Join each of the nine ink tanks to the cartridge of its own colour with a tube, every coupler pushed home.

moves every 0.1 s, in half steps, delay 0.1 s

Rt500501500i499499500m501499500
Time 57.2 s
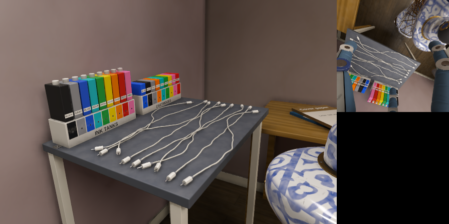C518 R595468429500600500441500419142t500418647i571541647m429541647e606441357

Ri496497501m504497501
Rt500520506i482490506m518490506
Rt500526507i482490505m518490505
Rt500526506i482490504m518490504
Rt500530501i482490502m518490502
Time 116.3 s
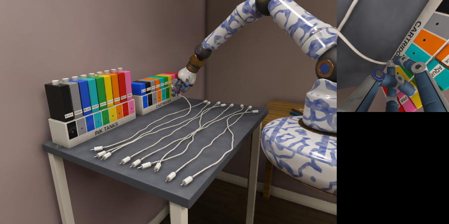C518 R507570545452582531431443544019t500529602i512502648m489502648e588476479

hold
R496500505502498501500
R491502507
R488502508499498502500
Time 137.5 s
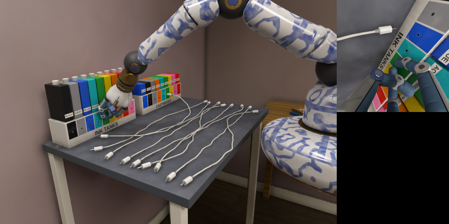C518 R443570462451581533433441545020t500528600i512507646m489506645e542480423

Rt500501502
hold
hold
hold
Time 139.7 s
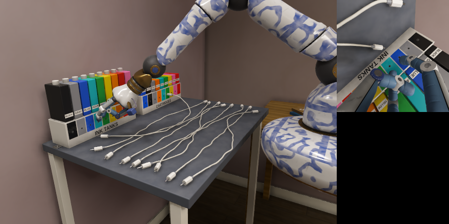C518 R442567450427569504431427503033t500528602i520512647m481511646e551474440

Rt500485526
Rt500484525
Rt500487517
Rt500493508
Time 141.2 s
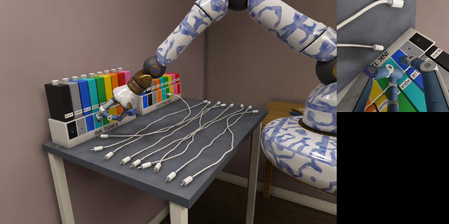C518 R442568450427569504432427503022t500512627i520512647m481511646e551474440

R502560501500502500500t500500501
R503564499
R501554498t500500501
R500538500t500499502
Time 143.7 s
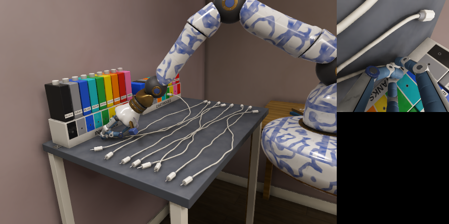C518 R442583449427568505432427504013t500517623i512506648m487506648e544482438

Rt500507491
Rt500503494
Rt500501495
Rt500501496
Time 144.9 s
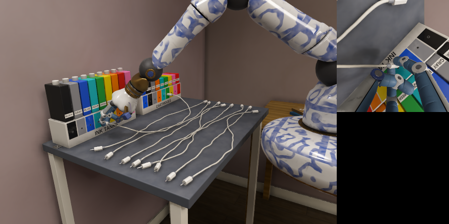C518 R444567451436574519429433521019t500528603i511503648m487503648e548472424

R529470529495536485500i489499496
R523514538495534487500t500500497e488512482
R504542532496528490500e473534493
R490548524497520492500
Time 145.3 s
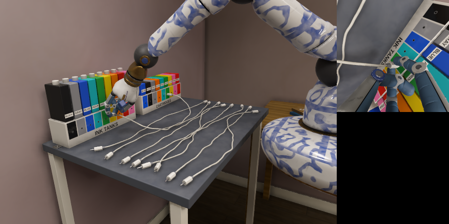C518 R449567458449581530430441541019t500528600i512503648m488503648e547473420

R489532511
R497510503500504500500
hold
hold
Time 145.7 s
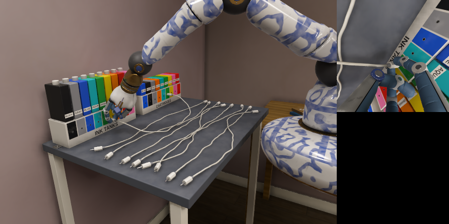C518 R448571459452582531432442545019t500528600i512503648m488503648e544477419

R497502503503498503500
R493502506504498506500
R491500507
R490500509501500503500
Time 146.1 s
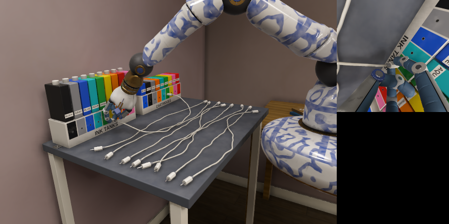C518 R447571460449580532433440543019t500528600i512503648m488503648e544477419

R490500509
R491498505
R494500504
R497500503
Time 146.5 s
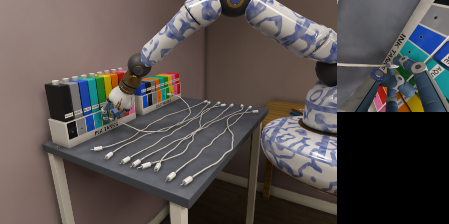C518 R445571461449580533433439543019t500528600i512502648m488502648e543479420

hold
hold
hold
R495500502
R491500505
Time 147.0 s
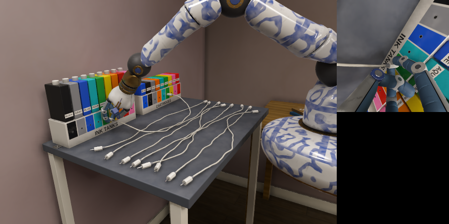C518 R445571461449579533433439543019t500528600i512501648m487502648e543479420

R491500507
R493502506
hold
R496500505
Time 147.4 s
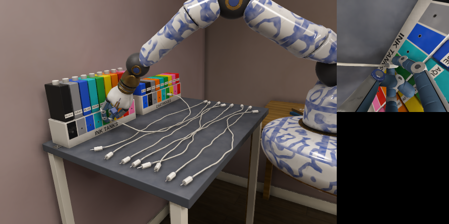C518 R443571462449580533433439543018t500528600i511500647m487501647e542480421

hold
hold
Rt500500501i507504500m493504500
R497500503t500500502
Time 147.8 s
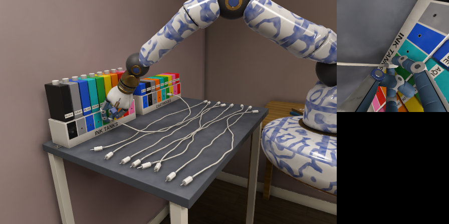C518 R443571462449580533433439543019t500528600i512499647m487501647e542480421

Ri507504499m493504499
Ri507506499m493506500
Rt500500498i504507500m497505500
Ri502506501m499505501
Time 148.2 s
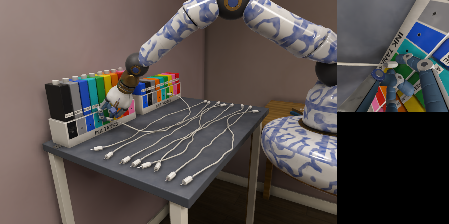C518 R443571462449579533433439543032t500528601i520507646m479508647e542480421

Ri500504501m501503500
Rm502504500
Ri499503500m503506499
Rt500500501i498503500m503507500
Ri498504500m502507500
Rt500500502m500507501
R501500498m498506503
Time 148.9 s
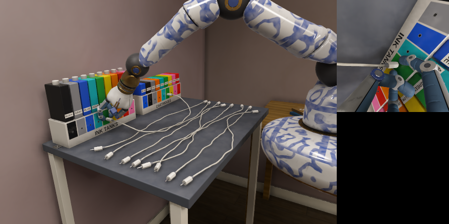C518 R443571462449580533433439543032t500528601i519511647m482512646e542480421

R518502488499500497500i500502501m496505503
R535502478496500494500
R529502482i501498500m500495499
R512502492499500497500m501495498
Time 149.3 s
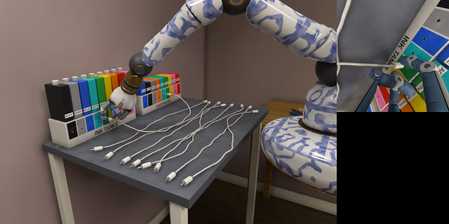C518 R448571459451581531432442544035t500528602i519513647m479515648e544477419

R501502498
hold
Ri492495500m508495500
hold
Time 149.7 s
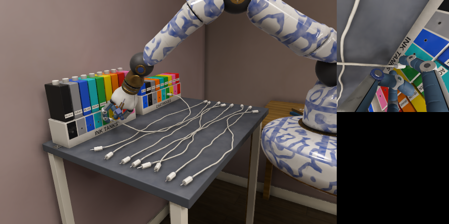C518 R448572459451581531432442544031t500528602i518511647m482510647e544477419

Ri491494499m509495499
Ri489494497m511494497
hold
Ri493496497m508496497
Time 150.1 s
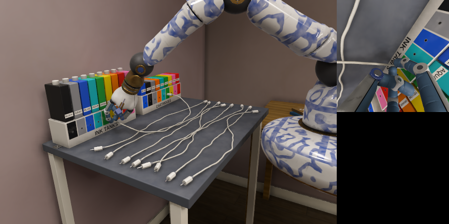C518 R448572459451582531431442544015t500528602i508504646m491504646e544477419

Ri490495495m511494495
Ri487494493m513494494
Rt500500499i485494491m514495492
Ri483495490m517495490
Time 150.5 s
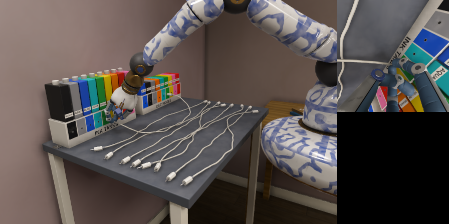C518 R448572459451581531432442544013t500528601i508502646m493503646e544477419

Ri482496490m518496490
Rt500500501i482498490m518497490
hold
R500500500
R491498507
R479496513
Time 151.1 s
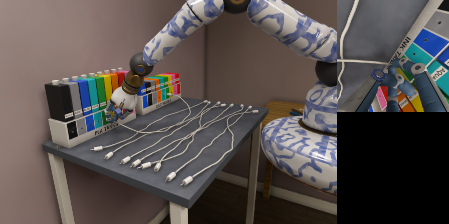C518 R448572459451582531431442544013t500528602i508502646m493503646e544477419

R473494517
R472494521t500500498i493505498m507506498
R469494522t500500499i492510499m508510498
R467496521i494511501m506512500
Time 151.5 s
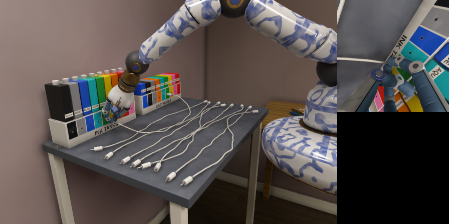C518 R444570461452582531431443544017t500528601i507493642m492493642e542480422

R475500520t500500501i495512502m505512501
R478502517i498514505m503513504
R481504516t500500501i500515506m503513505
R484506513
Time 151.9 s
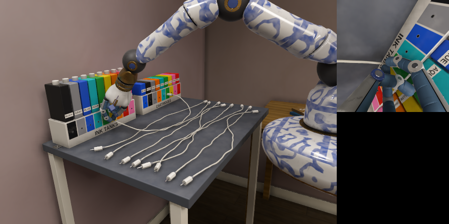C518 R443570462453583531431444545022t500528602i507488640m491488640e541481423

R496508505
R510508496
R522508488
R528508485t500500498i495512502m506512501
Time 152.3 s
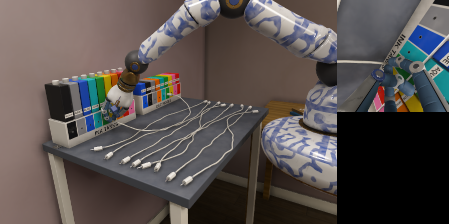C518 R446571460452582531431443544014t500528602i509499645m492499645e543478421

R520506489t500500499i491510499m508511499
Ri487506495m512507496
R503502499t500500501i483498491m514501493
Ri483495490m516495490
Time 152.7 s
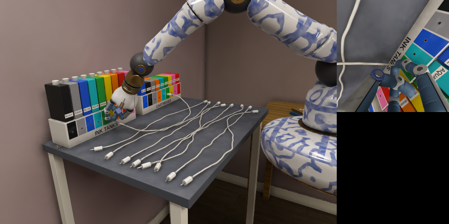C518 R449572459451582531431442544019t500528601i508511648m493509647e544477419

Rt500496510i498506497m501504497
Rt500486524i504510499m495508499
Rt500487520i504509499m495508499
Rt500489514i507507500m493505499
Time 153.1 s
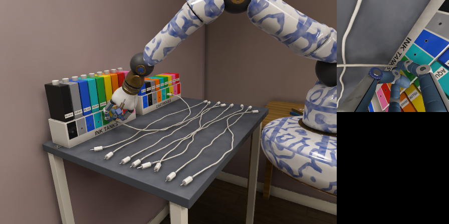C518 R449572458451582531431442544019t500518622i509515645m490515645e544477419

R499498502i511505502m492502502
Rt500497504i513502503m494499502
Ri506496501m496497501
Rt500499502i501494500m498496500
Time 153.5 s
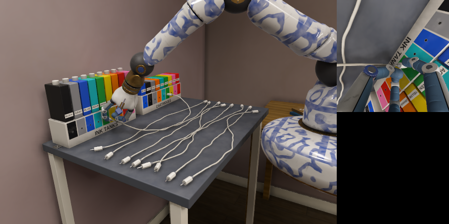C518 R449572459451582531431442544026t500512628i521518648m482515647e544476419

Rt500499502i499494499m498497500
Rt500500501m499498500
Rt500501498m499499500
hold
Rt500500497
R503496499t500500498
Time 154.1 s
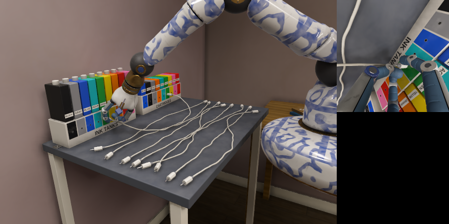C518 R449572459451582531431442544023t500512628i520512647m481512647e544476419

R511482489502490501500
R520464478503480503500
R519458469502472505500
R513464462501466507500
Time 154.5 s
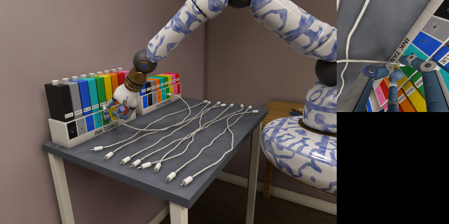C518 R451568456448581529429441539023t500512626i520512647m480512647e548472419

R503472456503464508500t500500501
R494478452503462508500
R488486450501462507500t500500501
R484492450499464508500t500500501
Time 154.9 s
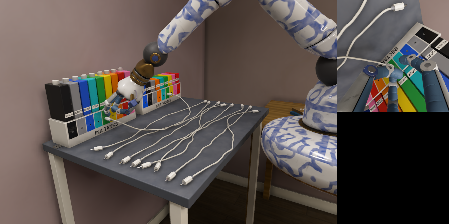C518 R451562446438577516425436518023t500512627i520512647m480512647e554465425

R482496449499464508500t500499502
R480500449499462508500
R481506451499462508500t500499502
R482514454498462510500t500500501
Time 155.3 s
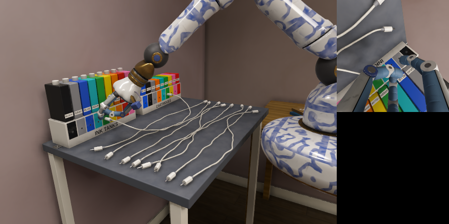C518 R447560435432573499427432497022t500512628i520512647m480512647e556467436

R484528461496466509500t500501498
R487538473497472507500t500501497
R494528489498482504500
hold
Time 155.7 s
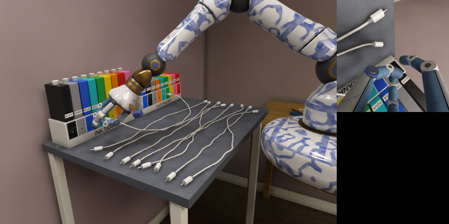C518 R444566426430569480434428479023t500512627i520512647m480512647e554478451

Rt500500499
hold
R500504500
R500522500499496502500
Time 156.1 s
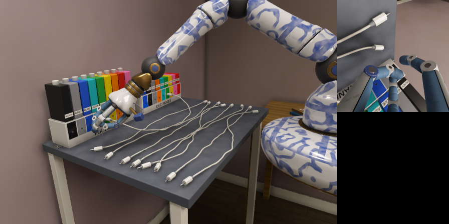C518 R444567426431569479434428479023t500512626i520512647m480512647e554478452

R497544501499490502500t500500501
R497562503498490499500
R499566502498492499500
R502552501t500500501
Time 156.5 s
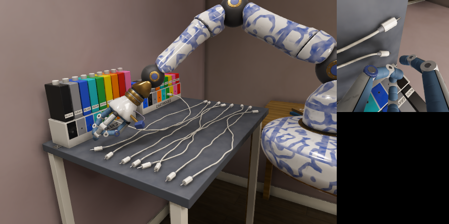C518 R443577426432569475436427476023t500512627i520512647m480512647e551489459

R502538501500498500500t500499502
R500520500
Rt500499502
Rt500499499
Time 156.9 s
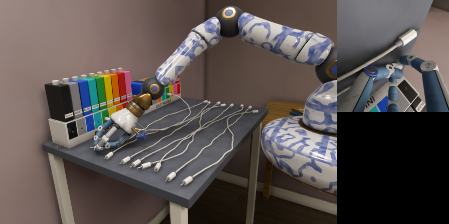C518 R444584426432569473436427474023t500513628i520512647m480512647e549493459

Rt500496500
R500502500t500491503
Rt500490504
Rt500490503
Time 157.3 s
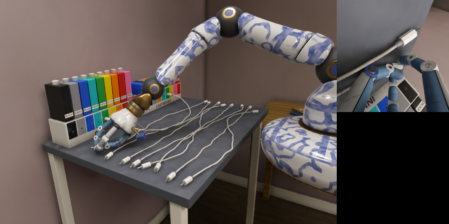C518 R443583426432569473436427474022t500511626i520512647m480512647e549492459

hold
Rt500495502i492495500m508495500
Rt500503498
Rt500507494i491495499m509495499
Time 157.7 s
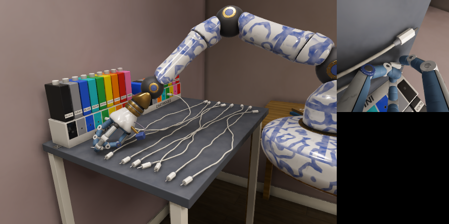C518 R443583426433569474436428474015t500508624i517510647m484510647e549492459

Rt500509492i490494497m510494497
Rt500508493i489494497m511494497
Rt500502500i489494497m511493497
Rt500496507i488493495m512493495
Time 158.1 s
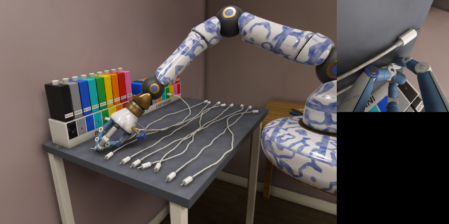C518 R444583426432569474436427474015t500519616i513507648m488507648e549492459

Rt500494510
Rt500495508
Rt500497505i487495494
Rt500498504
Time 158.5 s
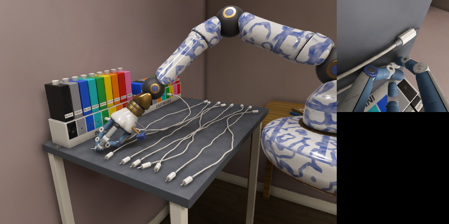C518 R444583426432568473437427475010t500513626i513506648m488506648e550492459

Rt500499502
Rt500498499i488495495
Rt500506493
Rt500511488
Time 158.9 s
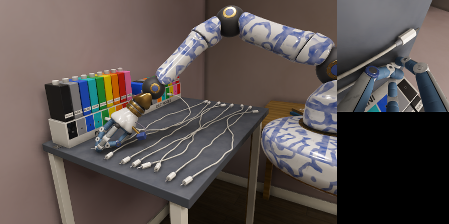C518 R444583426432568473437427475011t500513626i513506649m488506648e550492459

Ri488495494
hold
hold
Rm512495494
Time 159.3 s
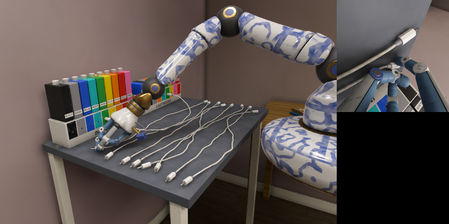C518 R444583426432568473437427475018t500524614i512506648m488505648e550492459

hold
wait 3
R500484500502508496500
R500462500502516494500
R502444501502526494500i488497495
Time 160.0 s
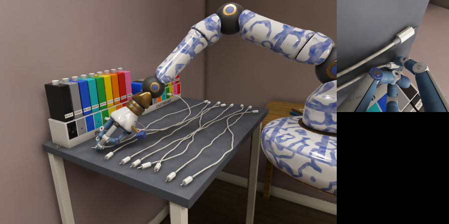C518 R444580426432569477434428478017t500524614i512503648m488503648e549486454

R501442507503534493500i488499495m512497495
R502442512501538492500
R501444518501538492500
R504450528501538492500
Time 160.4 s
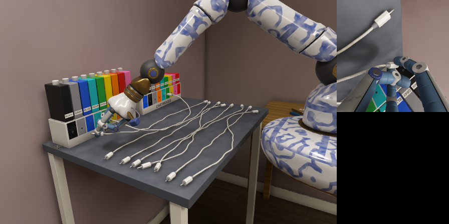C518 R444568429432573495427432495017t500524614i512503648m488502648e551472435

R503456534501538492500
R507468542501538492500
R505480550499538491500
R504494554499538491500
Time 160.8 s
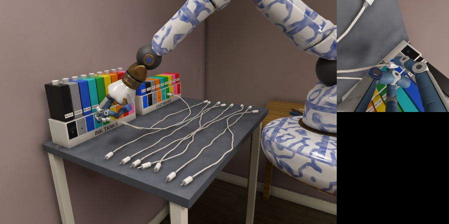C518 R445562437436576511425435513016t500524614i512503648m488502648e552468424

R502504553499538493500
R496520546499538493500
R490532539499538493500
R484542528499530493500
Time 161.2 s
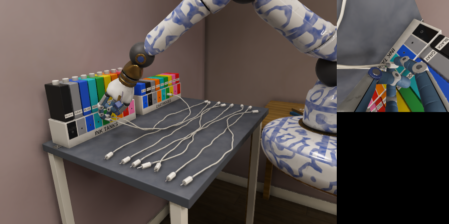C518 R445565449447581527429441538017t500524614i512504648m488501648e546474415

R483544521500520496500
R488530513
R496510505500504500500
hold
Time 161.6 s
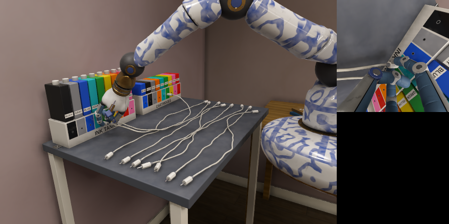C518 R443571452452582531431443545017t500524614i512504648m488501648e541481413

hold
hold
R495500502502494505500
R491500505505490509500
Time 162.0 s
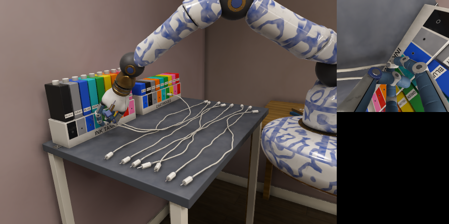C518 R442571452450581531432441543017t500524614i512504648m488501648e541481413

R491500507
R491500507
R488500508
R490500509
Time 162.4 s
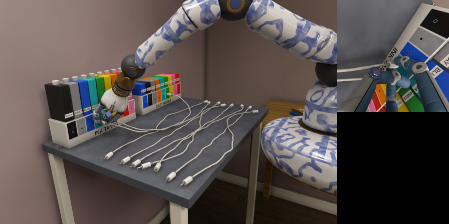C518 R440571453448579531432439540017t500524614i512504648m488501648e541482415

hold
hold
hold
R497500503
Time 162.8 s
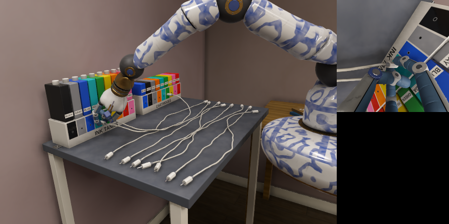C518 R439571454448579531432439540016t500524614i512503648m488500647e540482415

R493500506
R491500507
R491500507
hold
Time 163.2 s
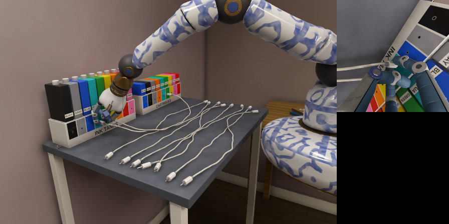C518 R438571454448579531432439540016t500524614i512502647m489499647e540483416

hold
hold
hold
Rt500504492i507504500m493504500
hold
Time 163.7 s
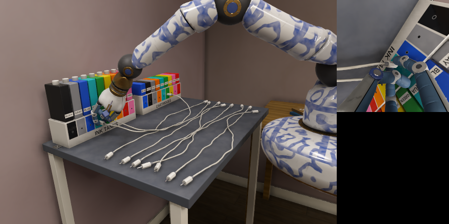C518 R438571455448579531432439540018t500525612i513502647m488499647e540484416

Rt500503492i507504499m493504499
Rt500501495i507506500m494506499
Ri503505500m495508500
Ri500504500m498507501
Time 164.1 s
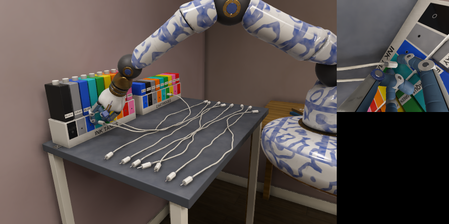C518 R437571455448579531432439540031t500528603i521508647m481505646e540484416

Ri499504500
R499498502i498505501m500507502
Ri498506501m500510503
Ri498507501m500512503
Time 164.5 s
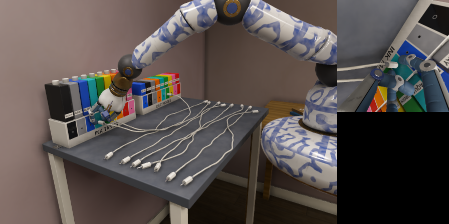C518 R438571455448580531432439541032t500528603i520510647m480508647e540484416

Rm500514502
Rm500515501
R499498502i500504500m500515500
R515500489499504497500
